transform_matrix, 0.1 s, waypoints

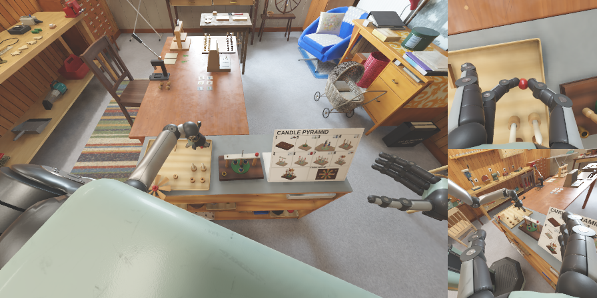R 426 -282 446, 25 93 -27, 94 -29 -14, 126, tips 0 -75 145, 23 74 147, 0 74 147, -23 74 147. L 571 350 72, 32 5 -94, 15 -99 0, 12, tips 0 17 145, 23 -85 142, 0 -12 146, -23 -83 144. Base. Head 22 56. Camera 119 26 834, 52 21 -83, 38 -93 0
right matrix: 0.212 0.945 0.250 0.426 0.220 -0.295 0.930 -0.282 0.952 -0.142 -0.270 0.446; gripper: 0.126; thumb: 0.000 -0.075 0.145; index: 0.023 0.074 0.147; middle: 0.000 0.074 0.147; ring: -0.023 0.074 0.147
left matrix: 0.933 0.152 0.325 0.571 0.145 -0.988 0.046 0.350 0.328 0.004 -0.945 0.072; gripper: 0.012; thumb: 0.000 0.017 0.145; index: 0.023 -0.085 0.142; middle: 0.000 -0.012 0.146; ring: -0.023 -0.083 0.144
base: 0.000 0.000 0.000
head: 0.384 0.975

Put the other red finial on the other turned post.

right matrix: 0.211 0.945 0.250 0.426 0.220 -0.295 0.930 -0.283 0.952 -0.141 -0.270 0.445
left matrix: 0.932 0.176 0.318 0.560 0.168 -0.984 0.051 0.302 0.322 0.006 -0.947 0.098; gripper: 0.000; thumb: 0.000 0.007 0.141; index: 0.023 -0.088 0.141; middle: 0.000 0.003 0.140; ring: -0.023 -0.082 0.143
base: 0.000 0.000 -0.001
head: 0.383 0.972
